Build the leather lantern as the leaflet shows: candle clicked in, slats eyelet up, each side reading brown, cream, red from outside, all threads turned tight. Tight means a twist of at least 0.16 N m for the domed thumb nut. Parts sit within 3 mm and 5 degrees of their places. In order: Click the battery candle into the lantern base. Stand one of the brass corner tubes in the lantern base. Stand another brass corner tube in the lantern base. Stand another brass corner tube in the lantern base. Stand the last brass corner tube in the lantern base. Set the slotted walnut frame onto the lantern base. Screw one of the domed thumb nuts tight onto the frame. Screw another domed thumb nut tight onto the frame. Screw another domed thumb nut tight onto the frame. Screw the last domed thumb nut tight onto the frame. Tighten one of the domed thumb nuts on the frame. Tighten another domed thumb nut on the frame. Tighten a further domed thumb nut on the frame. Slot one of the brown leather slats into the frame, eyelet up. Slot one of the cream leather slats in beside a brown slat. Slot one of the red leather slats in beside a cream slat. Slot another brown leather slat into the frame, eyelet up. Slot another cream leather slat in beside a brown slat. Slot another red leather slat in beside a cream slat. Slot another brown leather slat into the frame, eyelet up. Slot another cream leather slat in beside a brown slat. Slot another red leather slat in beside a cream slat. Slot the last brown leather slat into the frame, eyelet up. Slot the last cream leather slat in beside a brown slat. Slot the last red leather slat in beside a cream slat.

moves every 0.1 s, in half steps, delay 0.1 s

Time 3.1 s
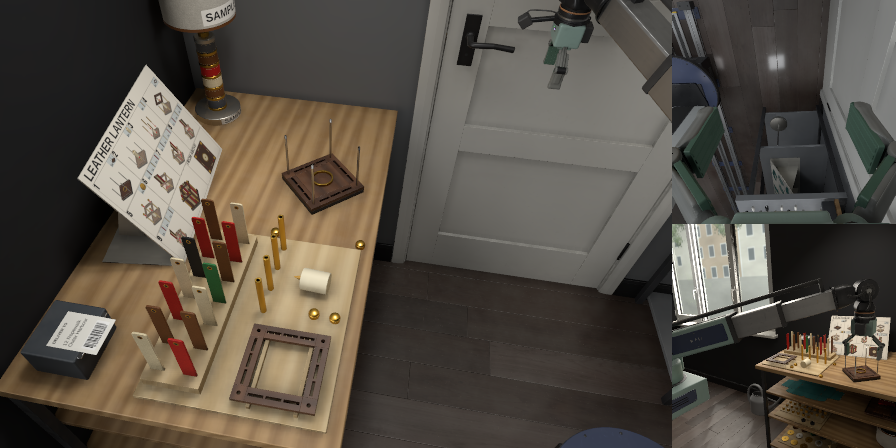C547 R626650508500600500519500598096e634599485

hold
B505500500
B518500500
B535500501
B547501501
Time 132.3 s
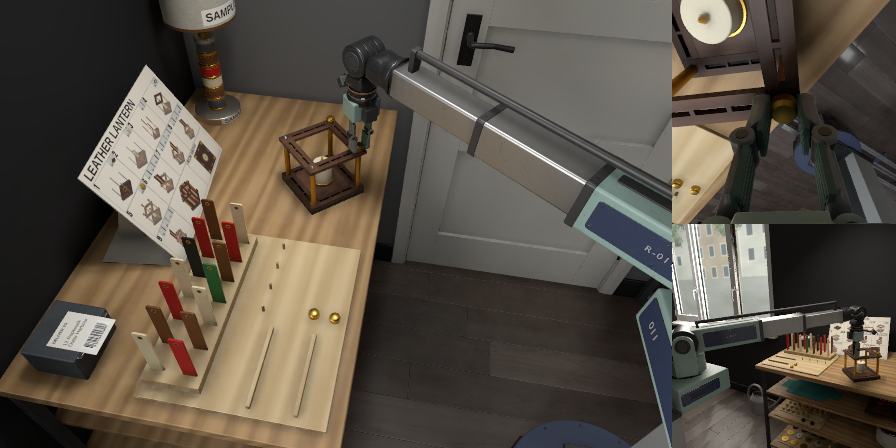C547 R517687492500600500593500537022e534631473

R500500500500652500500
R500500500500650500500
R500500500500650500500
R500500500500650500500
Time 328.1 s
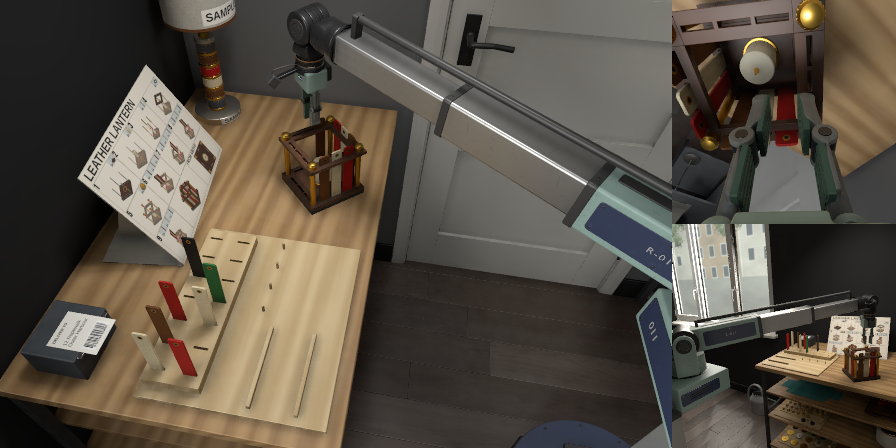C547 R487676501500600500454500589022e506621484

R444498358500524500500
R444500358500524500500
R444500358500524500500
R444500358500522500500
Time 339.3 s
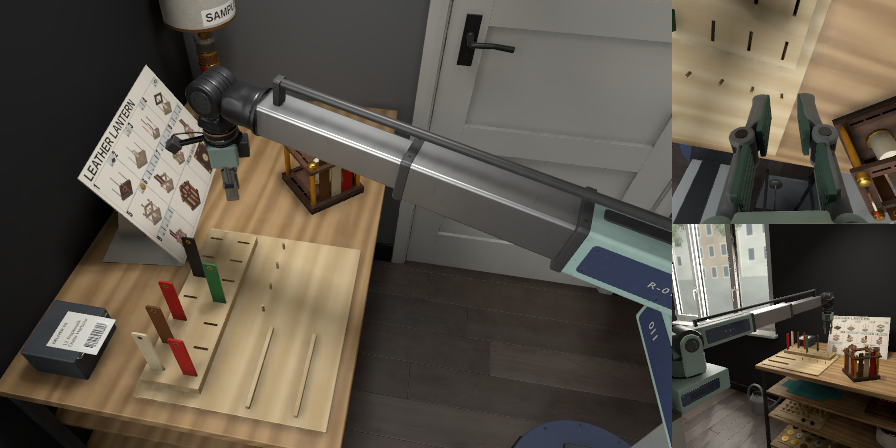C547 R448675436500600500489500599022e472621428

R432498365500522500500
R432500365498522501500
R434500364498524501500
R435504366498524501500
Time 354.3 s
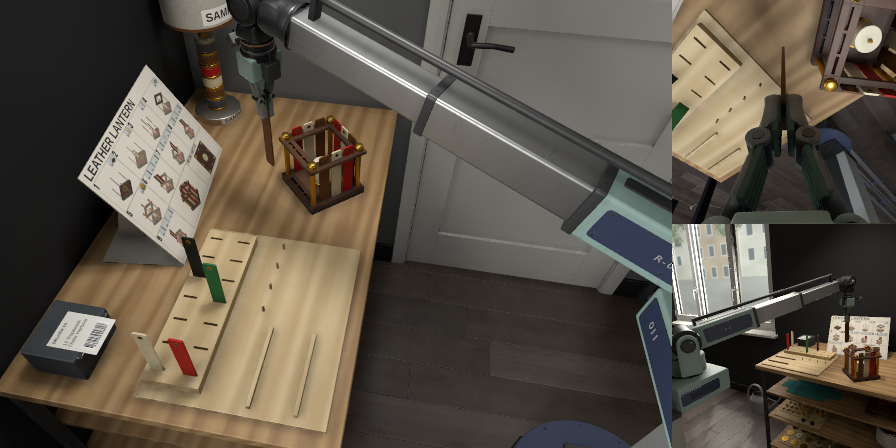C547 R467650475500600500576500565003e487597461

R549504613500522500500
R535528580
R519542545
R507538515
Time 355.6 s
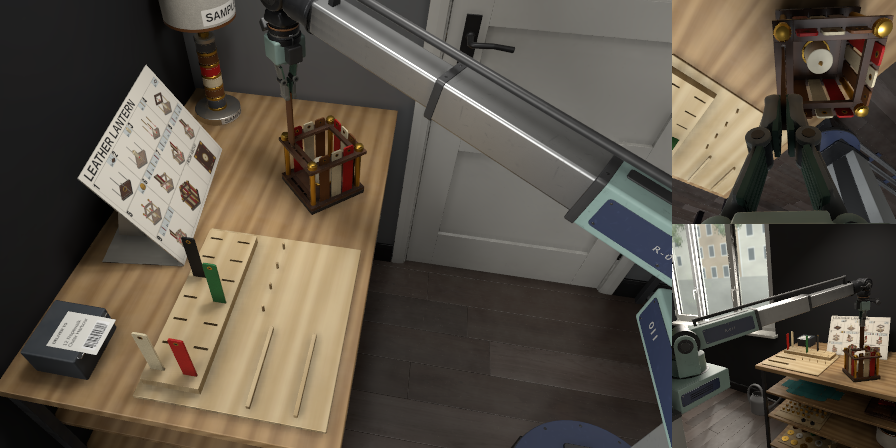C547 R476655495500600500585500553003e495602479

R500562500
R500596500
R500622500
R500630500
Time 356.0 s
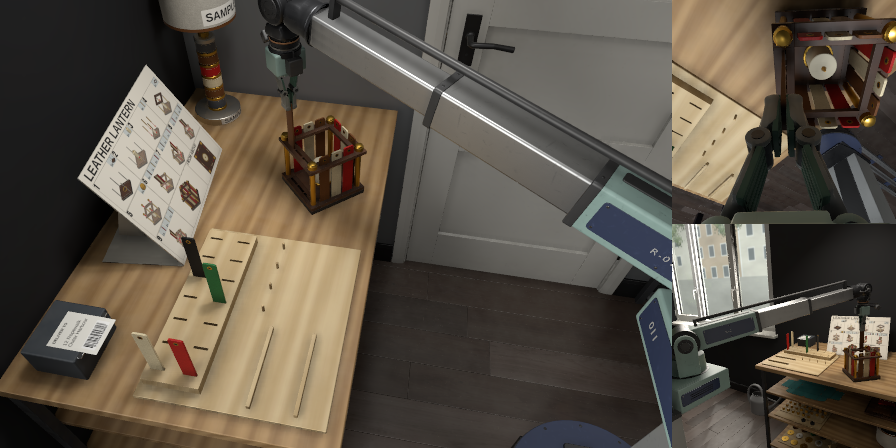C547 R476663495500600500585500553003e495609479

R502622499
R502598499
R500570500
R500542500
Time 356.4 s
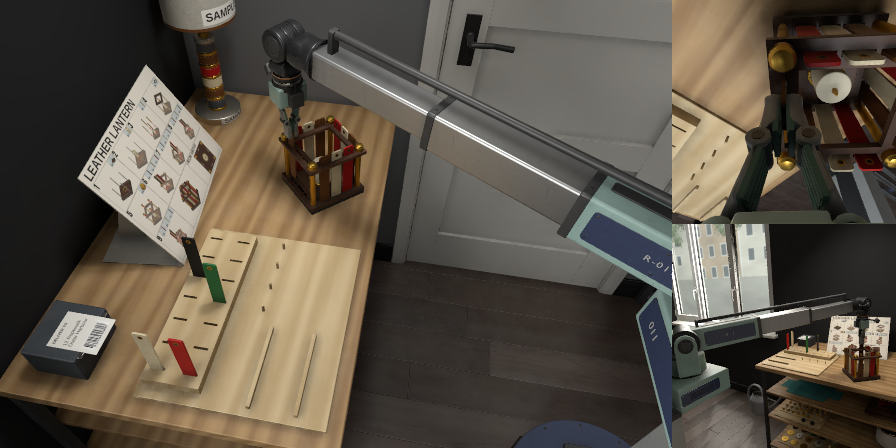C547 R476682495500600500585500553003e495627479

hold
hold
hold
hold
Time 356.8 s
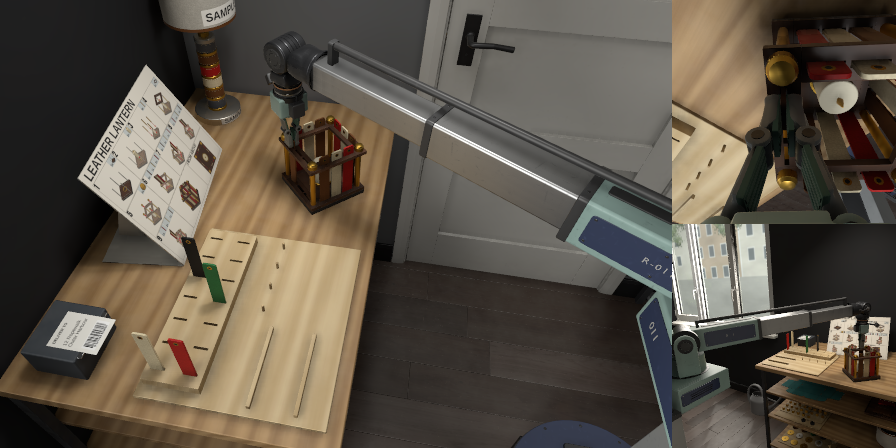C547 R476687495500600500585500553003e495631479

R500504500500500500516
hold
hold
hold
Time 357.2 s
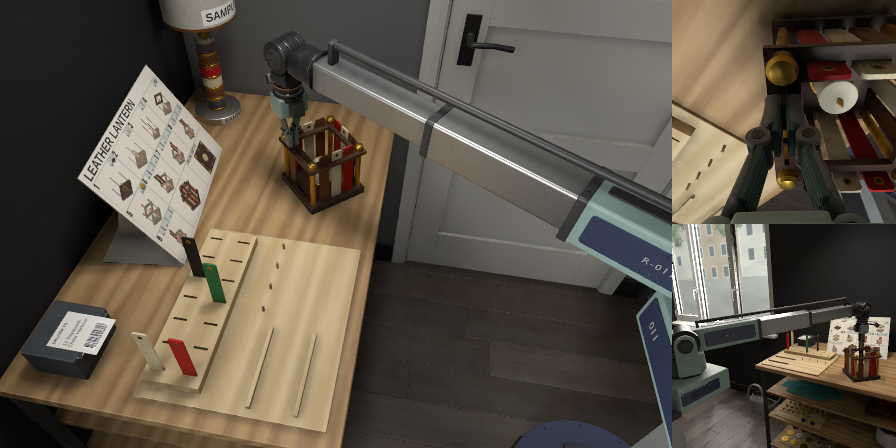C547 R476687495500600501585500553010e495632479

hold
R500500500
hold
hold
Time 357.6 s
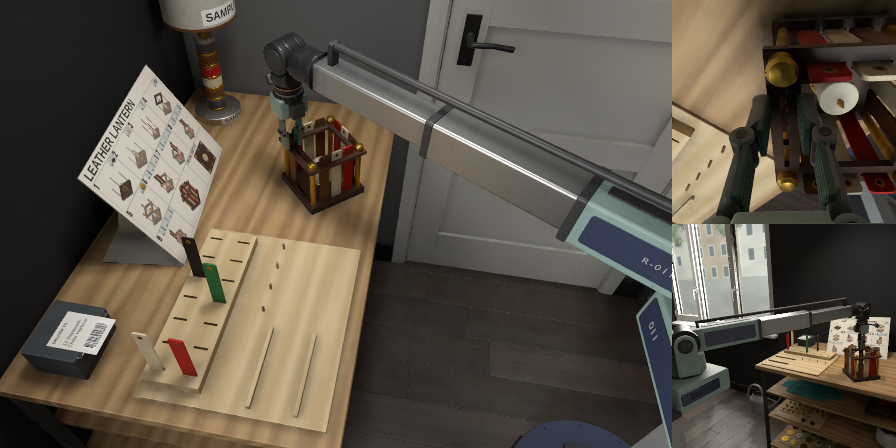C547 R476688495500600500585500553022e495632479

R500476500
R498452494500498500500
R488432470500494500500
R473430436500488500500
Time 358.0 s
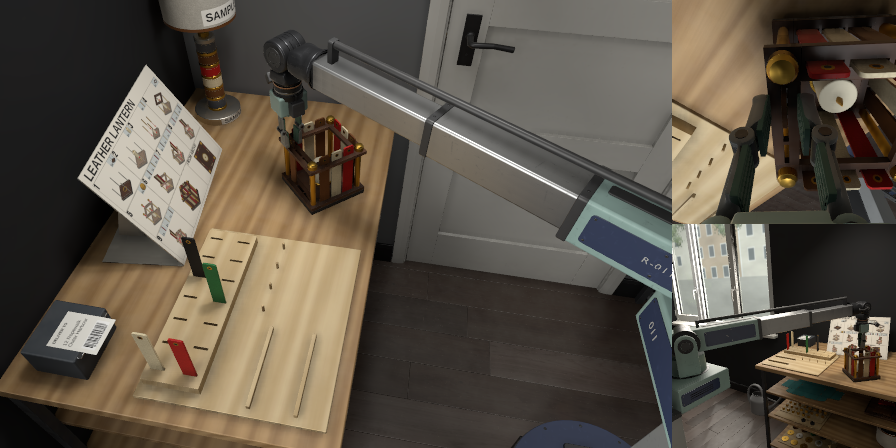C547 R476685495500600500585500553022e495629479

R459446403500482500500
R451468379500480500500
R447486370500478500500
R444496365500476500500
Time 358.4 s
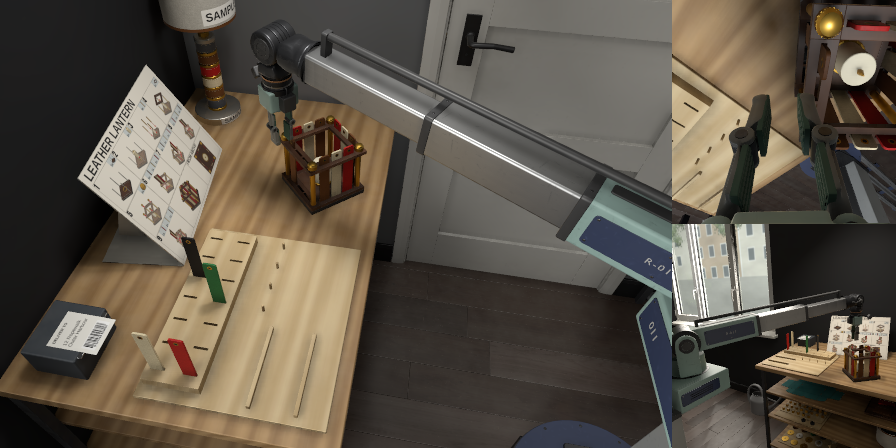C547 R470675480500600501579500561022e489621462

R443498363500476500500
R443500363500476500500
R444500365498476501500
R444500365497476499500
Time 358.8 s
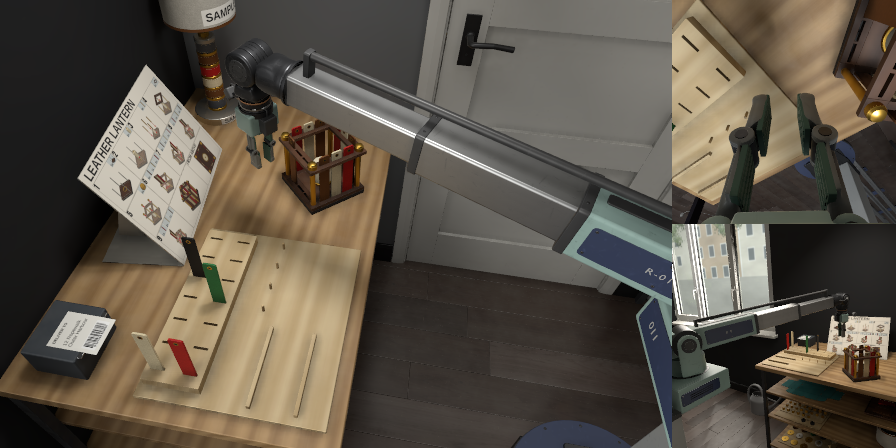C547 R462675461500600501572500570022e483620447

R444500365497476499500
R443498363500476500500
R443500363500476500500
R444500365500476500500
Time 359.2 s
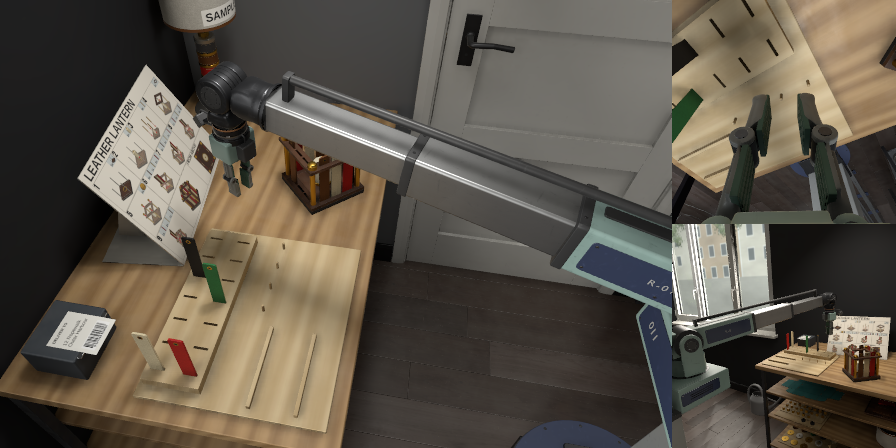C547 R452675439500600500562500579022e475620428

R444500365500476500500
R444500365500476500500
R444498362498476501500
R444498365498476501500
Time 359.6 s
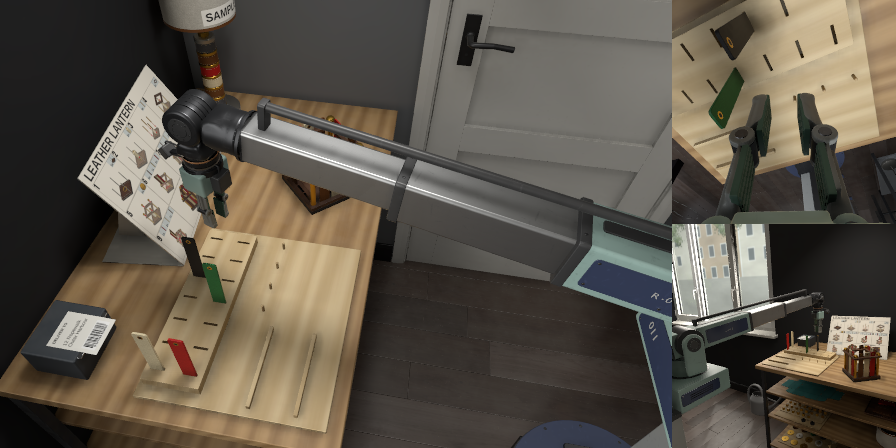C547 R443675417500600501550499586022e466620409

R444500365498476501500
R444500365500476500500
R443500363500476500500
R444500362500476500500
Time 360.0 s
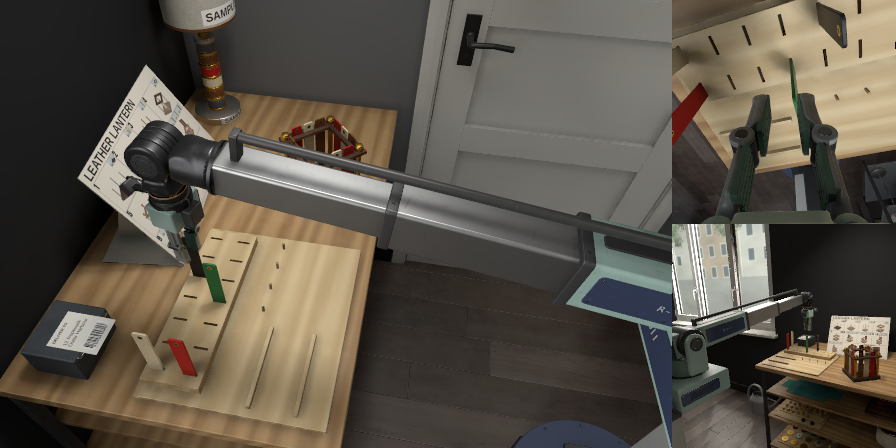C547 R434675396500600500538500592022e458620390

R444502365500476500500
R446510368500476500500
R450532382498480501500
R460556402498484501500
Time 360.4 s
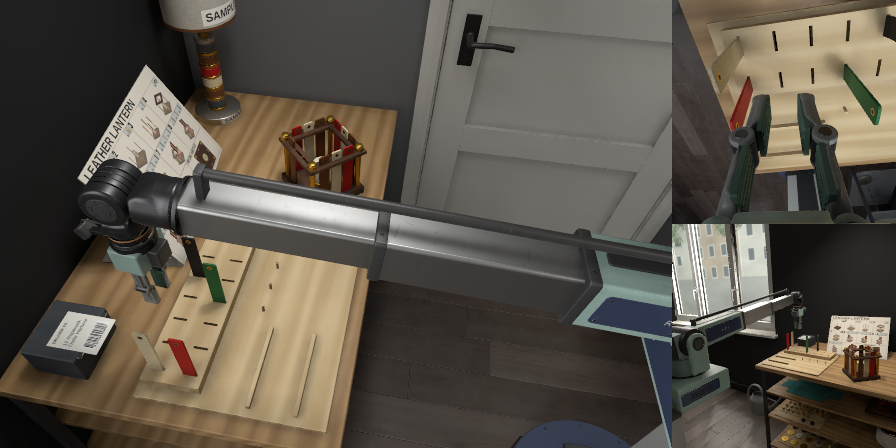C547 R424675374500600501526499597022e449620370

R473568436498488501500
R487566468
R495546489
R501524497500500500500
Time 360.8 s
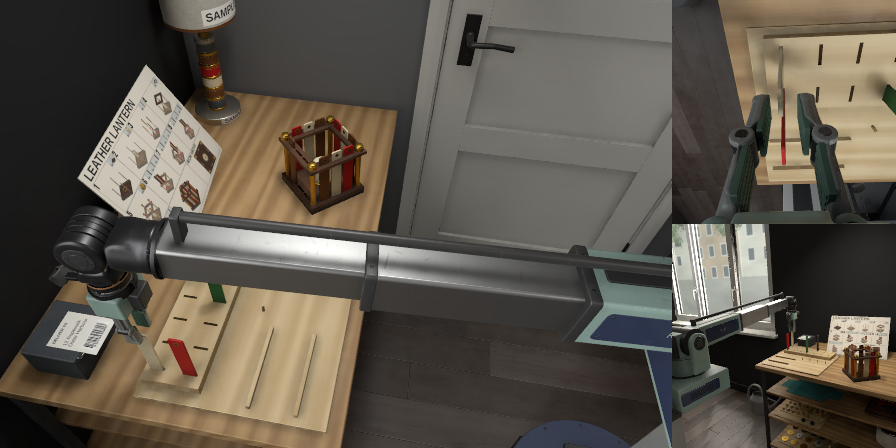C547 R419686361500600500518500598022e444631359

hold
R500504500
hold
hold
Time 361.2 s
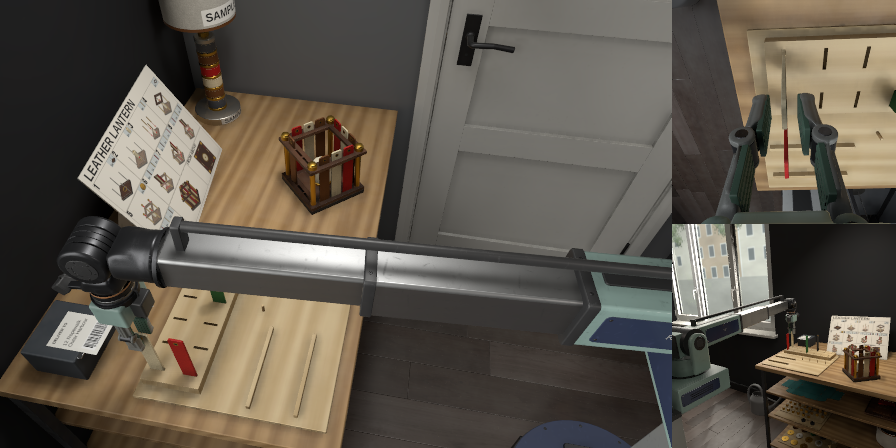C547 R419688361500600500518500598022e444632359

R500500500
R500500500500500500478
hold
hold
hold
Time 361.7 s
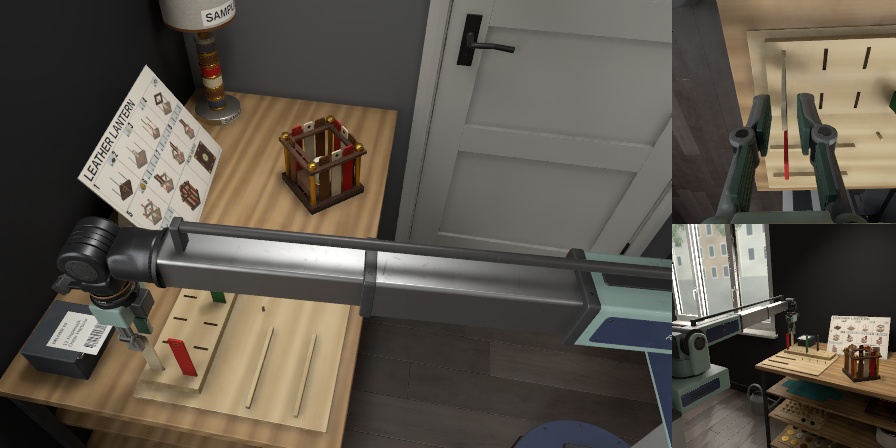C547 R419688361500600500518500598006e444632359

hold
hold
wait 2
R500476500
R501450502
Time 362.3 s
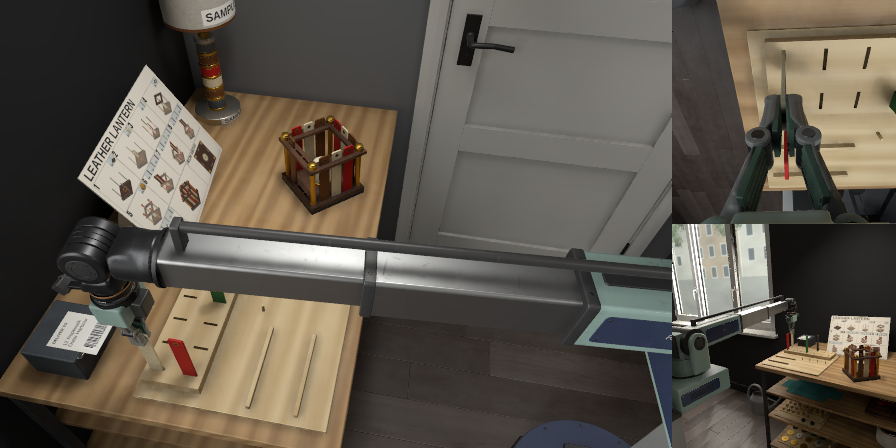C547 R419688361500600500518500598003e444632359

R504412507500502500500
R509388518
R518378539500508500500
R529380560500510500500
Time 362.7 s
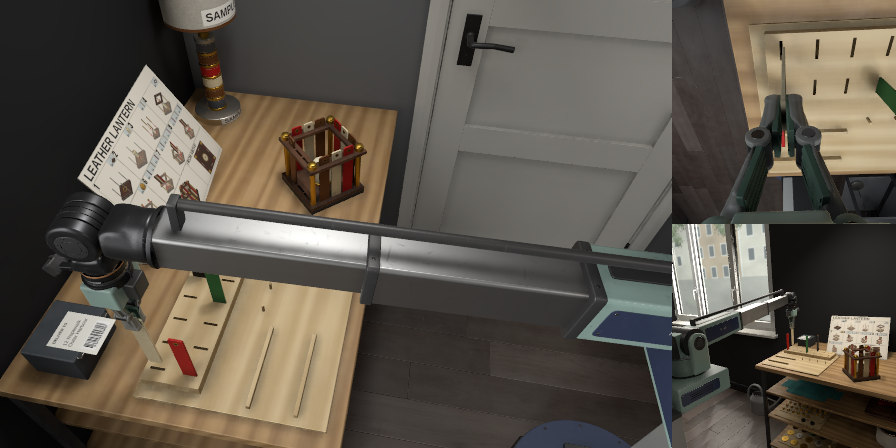C547 R420674362500600500519500598003e445622359

R539394582499516498500
R547408598499518498500
R552426609500520500500
R557440618500522500500
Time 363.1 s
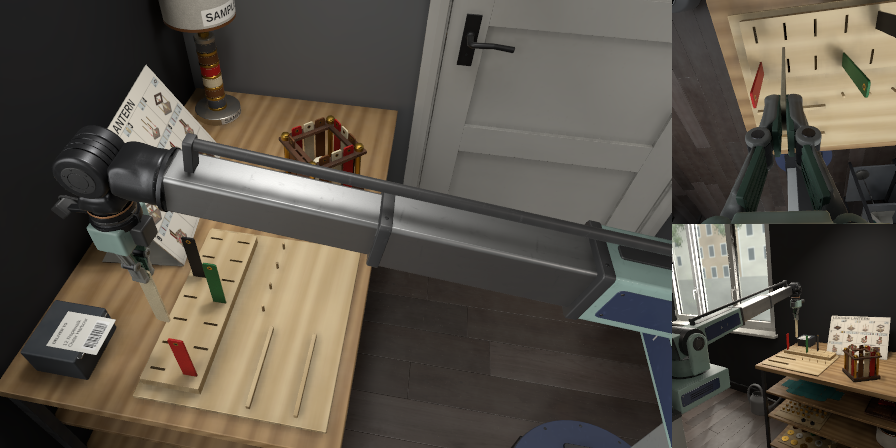C547 R426657375500600500527500596003e449606370

R558450622500524500500
R560458626500524500500
R561466627500524500500
R562472629502524499500
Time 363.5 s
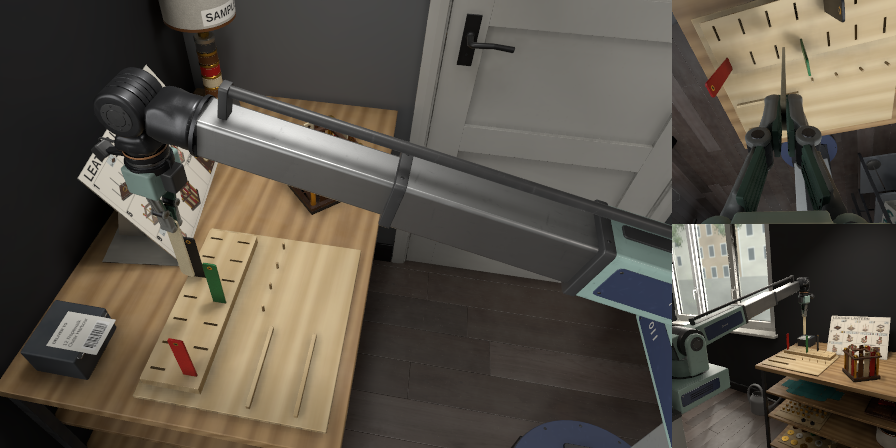C547 R435649395500600499539501592003e458598387

R562476629502524499500
R563480631502524499500
R563484631500524500500
R563486631500524500500
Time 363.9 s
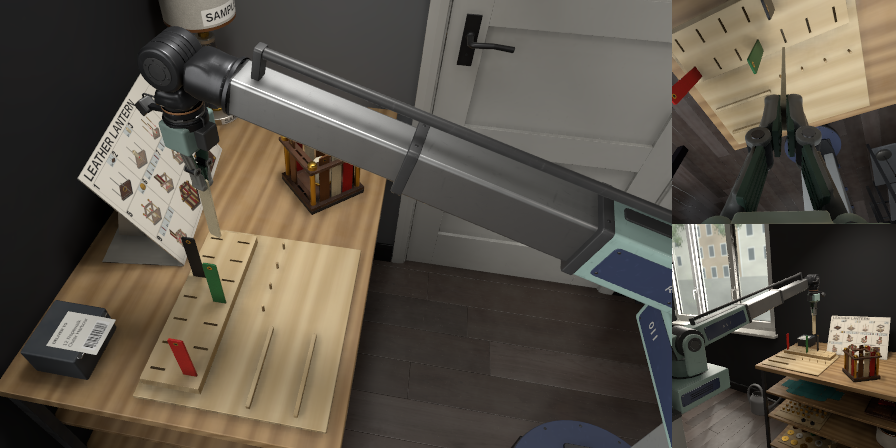C547 R445645416500600500551500586003e467594405

R561488632500524500500
R560488630500524500500
R561488632502524499500
R563488631502524499500
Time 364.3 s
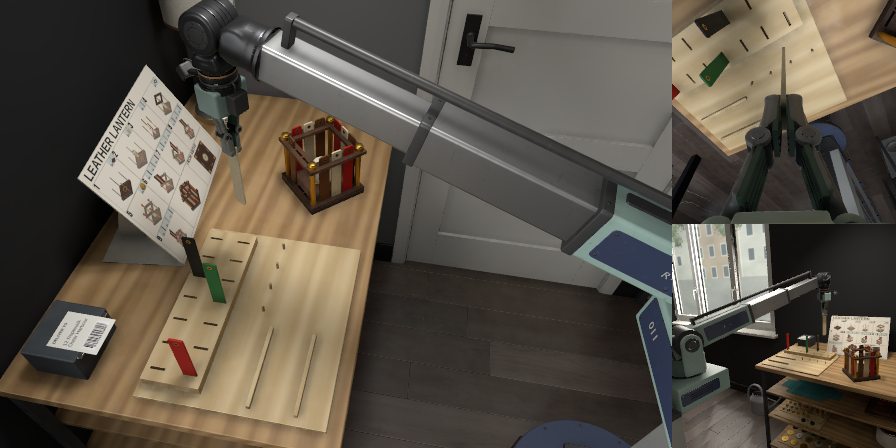C547 R456643437500600500562501578003e477592424

R563488631502524499500
R563488631500524500500
R563488631500526500500
R563490631500526500500
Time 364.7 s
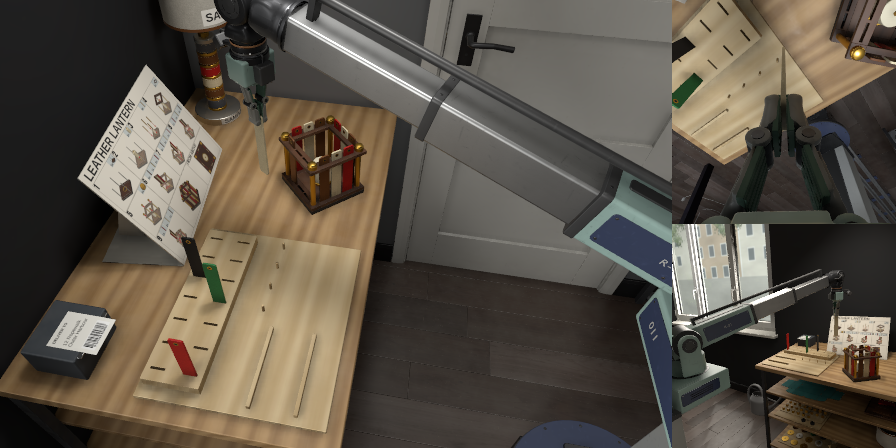C547 R467641460500600500573500568003e488590447

R563496631500524500500
R561508627500524500500
R554536613502520499500
R544562593502518499500
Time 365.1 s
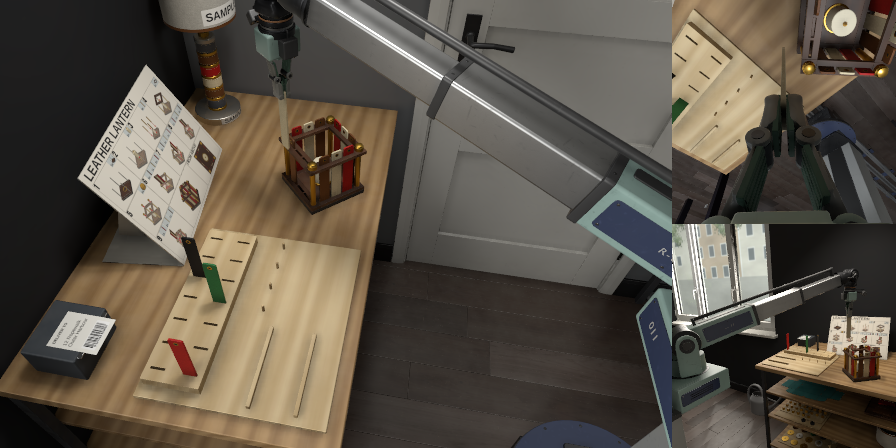C547 R476641478500600499581501558003e495590462

R528574558
R515570531
R505546508
R501524502
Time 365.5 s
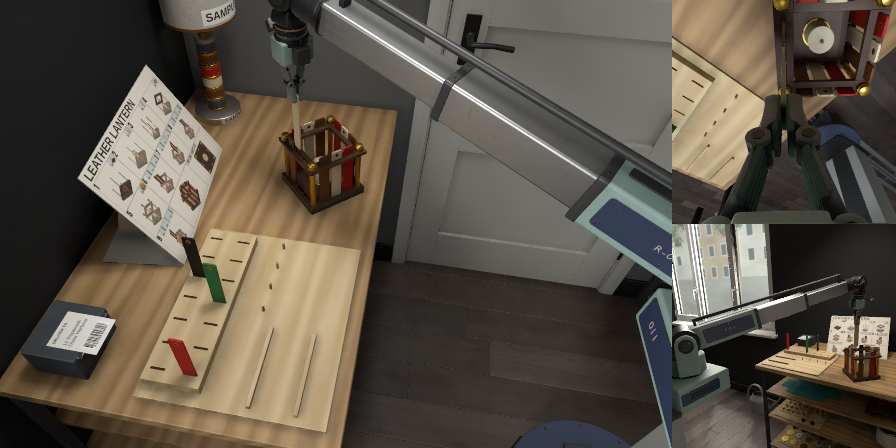C547 R481653488500600500585500553003e500600472

hold
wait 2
R500502500
R499504498
R499510498
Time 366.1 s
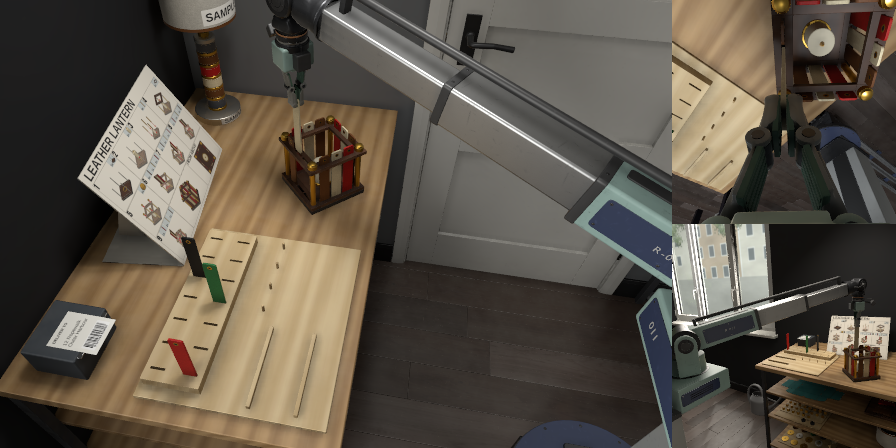C547 R481654488500600500585500553003e500602472

R499518498
R500538500
R500562500
R500594500
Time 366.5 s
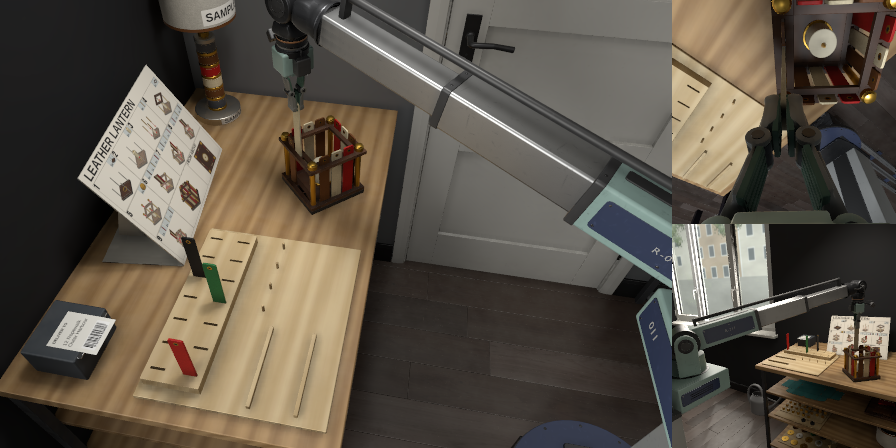C547 R481659488500600500585500553003e500606472

R500620500
R500628500
R500624500
R500598500
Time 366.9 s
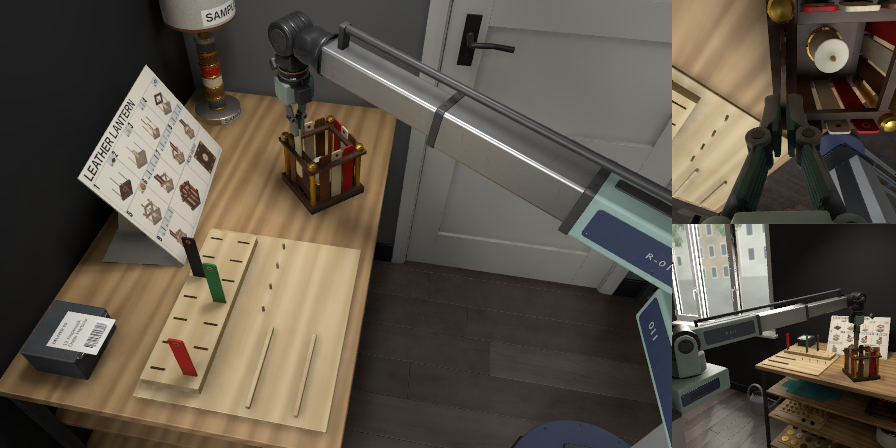C547 R481678488500600500585500553003e500623472

R502572499
R502542499
hold
hold
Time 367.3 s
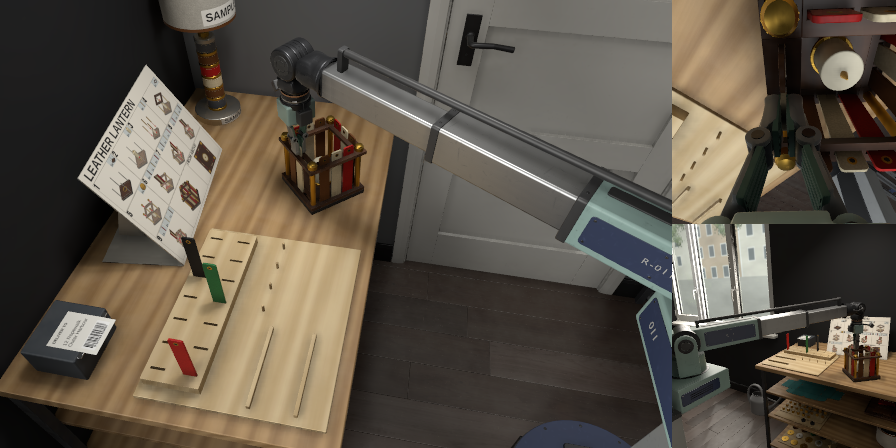C547 R481687488500600500585500553003e500631472

hold
R498504501500500500516
hold
hold
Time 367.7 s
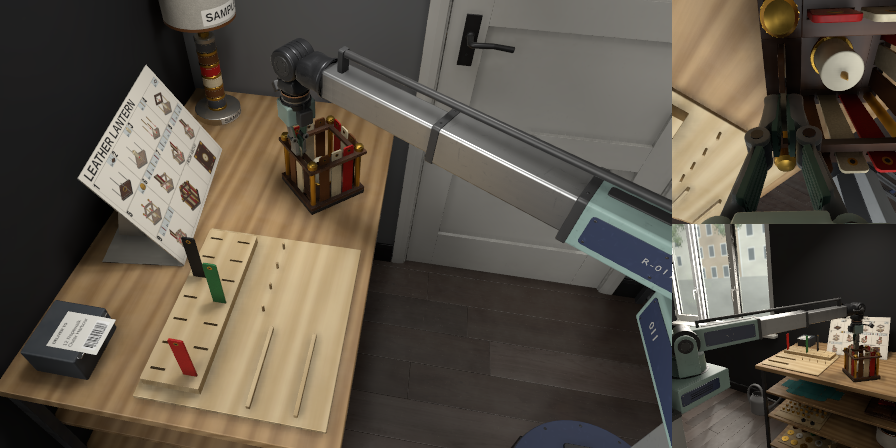C547 R481688488500600500585500553010e500631472

hold
hold
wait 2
R500496500
R500476500
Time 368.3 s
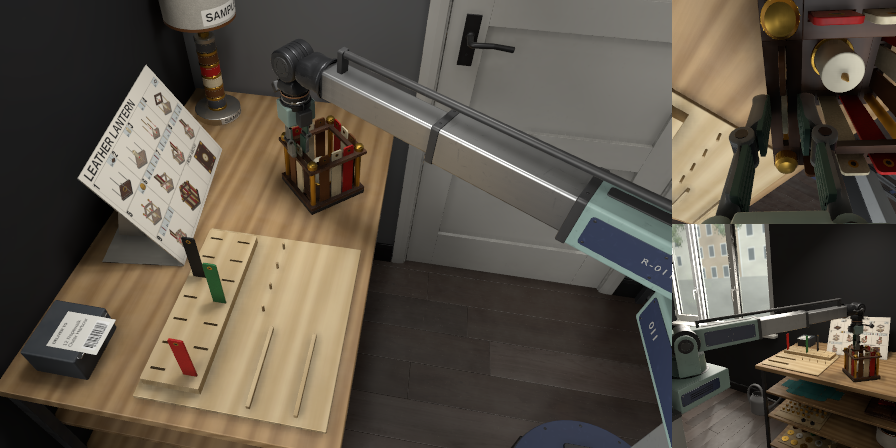C547 R481688488500600500585500553022e500632472

R498452494
R490434466500494500500
R477430431500488500500
R465446394500480500500
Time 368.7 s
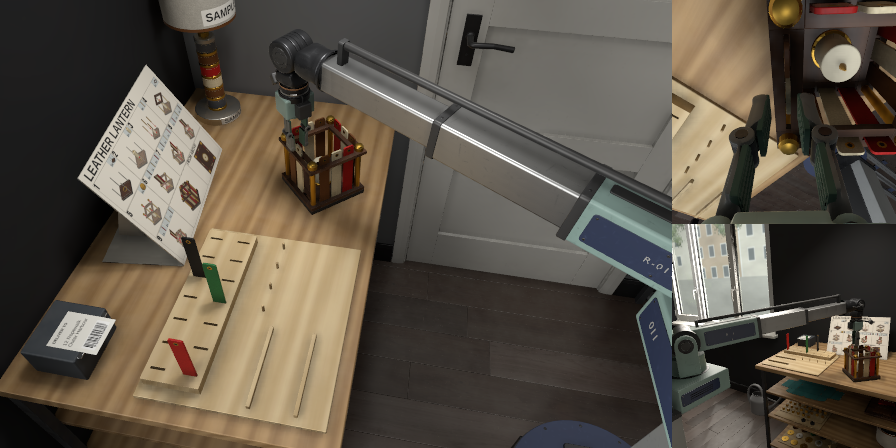C547 R479679484500600500583500555022e499624468

R456468373500478500500
R453486364500474500500
R452496360500474500500
R451500358500474500500
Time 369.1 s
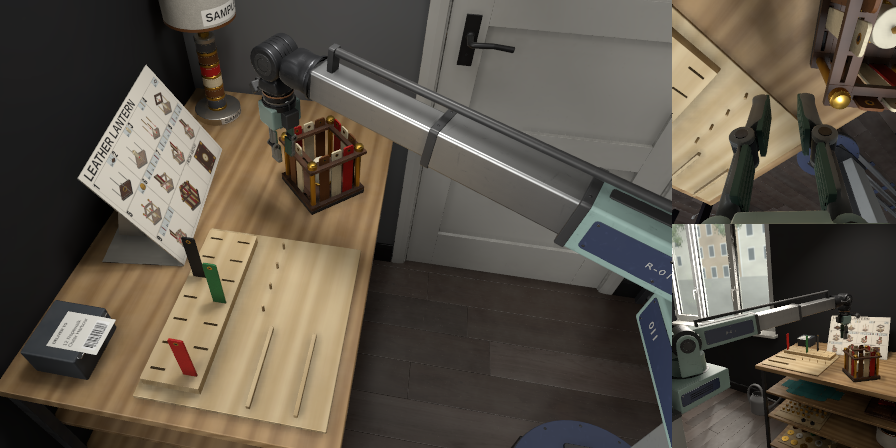C547 R473675466500600501576500565022e494620454

R451500358498474501500
R451500358498474501500
R451498358497474499500
R451498358499474498500
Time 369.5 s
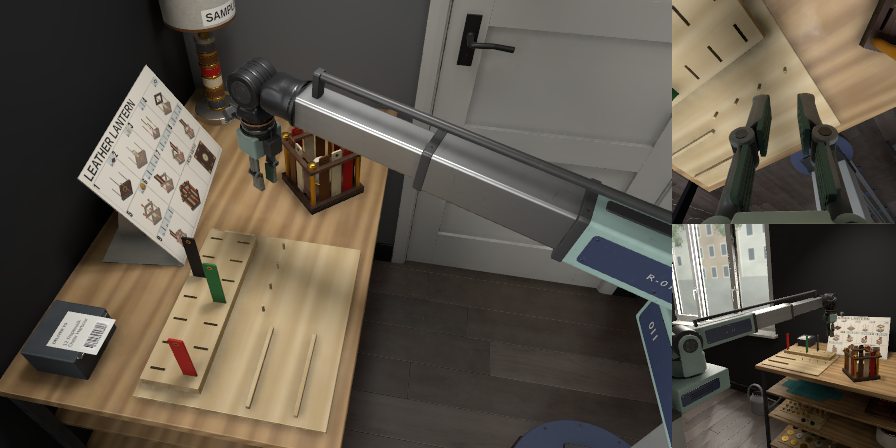C547 R465675443500600500566500575022e488620434

R451500358500474500500
R451500358500474500500
R453500357498474501500
R451500358498474501500
